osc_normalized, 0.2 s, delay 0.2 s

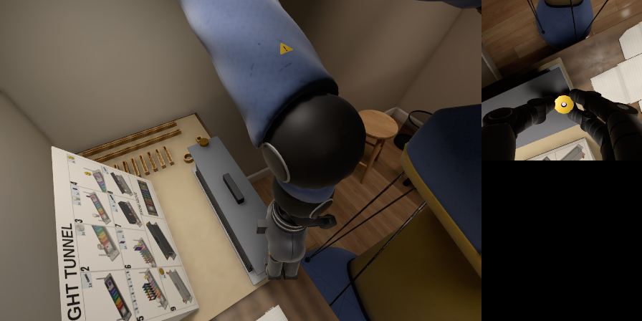R 451 -46 155, 0 0 -100, 10 99 0, 18, tips 0 -21 176, 15 20 178, -15 19 178. Base. Camera 549 94 663, -9 -62 -78, -99 13 1

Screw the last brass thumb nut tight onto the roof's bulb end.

[-0.005, 0.003, 0.002, 0.002, 0.001, -0.360, 0.96, 0.000, -0.059, 0.027, 0.000, 0.051, 0.019, 0.000, 0.044, 0.015, 0.000, 0.000, 0.000]
